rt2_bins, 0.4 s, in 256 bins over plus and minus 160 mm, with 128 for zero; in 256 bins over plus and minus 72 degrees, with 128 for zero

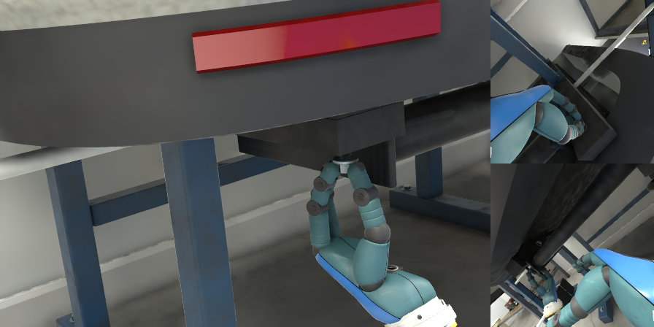R 346 47 97, 12 99 0, 99 -12 0, 96, tips 15 -12 123, 21 106 124, 4 106 125. L 451 246 174, -1 0 100, -100 -7 -1, 8, tips 16 -35 124, 23 -57 125, 5 -60 125. Base. Camera 8 667 363, 79 -56 -27, -60 -80 -11

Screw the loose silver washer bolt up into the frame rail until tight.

0 128 128 128 128 128 128 0 128 128 128 128 128 128 128 128 128 129 128 128 128 128 217 255 127 135 132 128 125 129 128 125 130 128 128 128
